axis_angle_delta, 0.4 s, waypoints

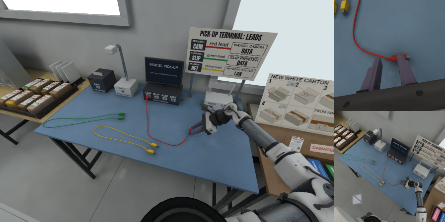R 726 18 47, -9 68 -73, 99 13 0, 28. Base. Camera 249 24 626, 69 21 -69, 29 -96 0

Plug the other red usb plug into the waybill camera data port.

position: 1.0 0.6 0.4; rotation: -0.14 -0.15 0.98 25.6
base: 0.0 0.0 0.0
